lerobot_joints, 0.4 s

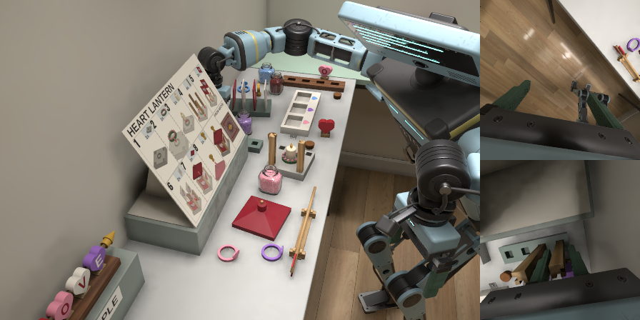R joints 135 47 -106 67 -75 81 137, 638 -386 91, 6 12 -99, 87 -50 0, 33. L joints 21 115 31 105 119 -99 26, 418 436 268, 0 0 -100, 0 -100 0, 110. Torso joints 312. Base. Camera 803 856 889, -16 -77 -61, -97 22 -3
{"right_j1.pos": 135.0, "right_j2.pos": 47.2, "right_j3.pos": -105.6, "right_j4.pos": 66.5, "right_j5.pos": -74.7, "right_j6.pos": 81.5, "right_j7.pos": 137.3, "right_grip.pos": 30, "left_j1.pos": 21.3, "left_j2.pos": 115.3, "left_j3.pos": 30.8, "left_j4.pos": 104.6, "left_j5.pos": 118.6, "left_j6.pos": -99.2, "left_j7.pos": 26.5, "left_grip.pos": 100, "t1.pos": 312.3, "forward.pos": 0.0, "left.pos": 0.0, "turn_left.pos": 0.0}

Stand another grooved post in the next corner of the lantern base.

{"right_j1.pos": 135.0, "right_j2.pos": 47.6, "right_j3.pos": -105.4, "right_j4.pos": 66.9, "right_j5.pos": -74.7, "right_j6.pos": 81.0, "right_j7.pos": 137.4, "right_grip.pos": 0, "left_j1.pos": 21.3, "left_j2.pos": 115.3, "left_j3.pos": 30.8, "left_j4.pos": 104.6, "left_j5.pos": 118.6, "left_j6.pos": -99.2, "left_j7.pos": 26.5, "left_grip.pos": 100, "t1.pos": 312.3, "forward.pos": 0.0, "left.pos": -0.1, "turn_left.pos": 0.0}
